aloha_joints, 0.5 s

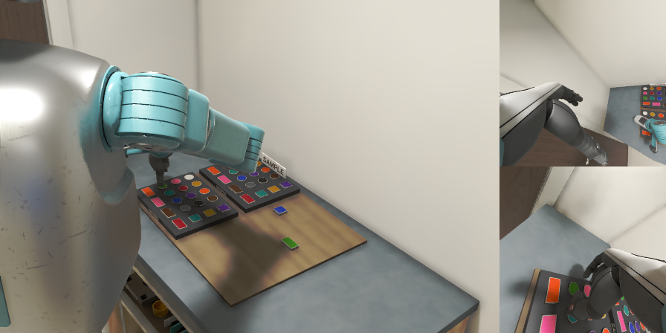R joints 55 23 -79 77 24 -55 56, 550 -109 46, 2 -6 -100, 98 18 1, 19, tips 17 23 107, 17 70 108, 7 44 74. L joints 117 1 -59 70 66 -113 60, 473 -8 598, 0 0 -100, -100 0 0, 96, tips 15 12 123, 21 -106 124, 4 -106 125. Torso joints 436. Base. Camera -668 -440 830, 86 7 -51, 10 -99 3
[2.042, 0.016, -1.033, 1.218, 1.149, -1.972, 1.054, 1.00, 0.015, 0.012, 0.123, 0.021, -0.106, 0.124, 0.004, -0.106, 0.125, 0.961, 0.408, -1.378, 1.345, 0.423, -0.969, 0.974, 0.20, 0.017, 0.023, 0.107, 0.017, 0.070, 0.108, 0.007, 0.044, 0.074, 0.436, 0.000, 0.000, 0.000]

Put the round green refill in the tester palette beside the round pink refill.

[2.042, 0.016, -1.033, 1.218, 1.149, -1.972, 1.054, 1.00, 0.015, 0.012, 0.123, 0.021, -0.106, 0.124, 0.004, -0.106, 0.125, 0.968, 0.600, -1.314, 1.669, 0.452, -1.158, 1.043, 0.65, 0.018, -0.008, 0.125, 0.015, 0.102, 0.125, 0.007, 0.044, 0.074, 0.436, 0.000, 0.000, 0.000]
